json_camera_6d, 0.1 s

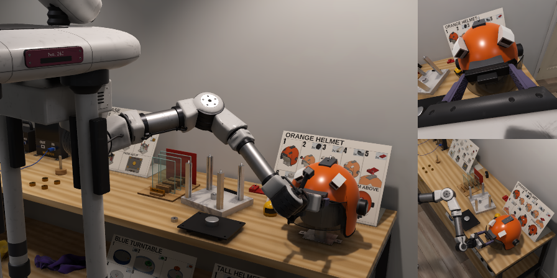R 305 178 1509, 45 6 89, 88 15 -46, 89. Base. Camera 752, 2 -97 -26
{"arm": {"position": [0.305, 0.178, 1.509], "rotation": [0.160, -0.987, -0.016, 0.877, 0.150, -0.457], "gripper": 0.089}, "base": [0.000, 0.000, 0.000]}

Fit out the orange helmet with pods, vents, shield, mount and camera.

{"arm": {"position": [0.308, 0.176, 1.515], "rotation": [0.160, -0.987, -0.017, 0.877, 0.150, -0.457], "gripper": 0.079}, "base": [0.000, 0.000, 0.000]}
